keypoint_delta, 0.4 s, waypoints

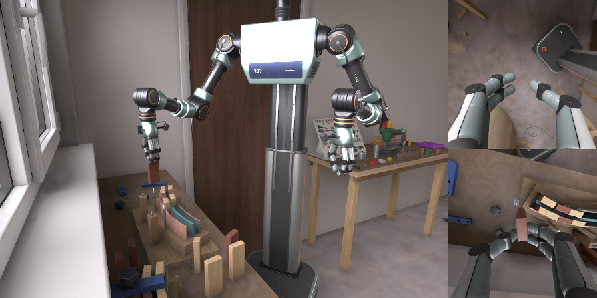R -284 300 1033, 0 100 -1, 64 -1 -77, 11, tips 0 -15 145, 12 14 147, -12 14 146. L 389 303 900, 0 100 0, -23 -1 97, 23, tips 0 21 145, 12 -19 146, -12 -19 146. Base. Camera 1320, 0 25 97, 100 1 0

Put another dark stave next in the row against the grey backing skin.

R563490409504500481504500523t500517492i500486494m500487494 L501500500498500504500500495t500501500i500500500m500500500 B500500500
